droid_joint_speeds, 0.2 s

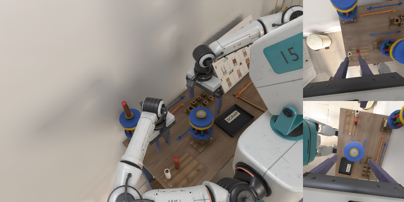R joints 136 6 -113 89 -43 80 -26, 392 18 1038, -1 0 -100, 100 8 -1, 128. L joints 127 59 -110 118 -68 93 61, 378 260 986, 0 0 -100, 8 -100 0, 40. Torso joints 296. Base. Camera -44 459 1806, 60 -28 -75, -59 -79 -17

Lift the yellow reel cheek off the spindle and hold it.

[-0.21, -0.22, -0.07, 0.05, -0.14, -0.30, 0.18, 0.00, 0.17, 0.00, 0.16, -0.39, 0.17, 0.39, -0.29, 0.69, 0.000, 0.000, 0.000, 0.00]
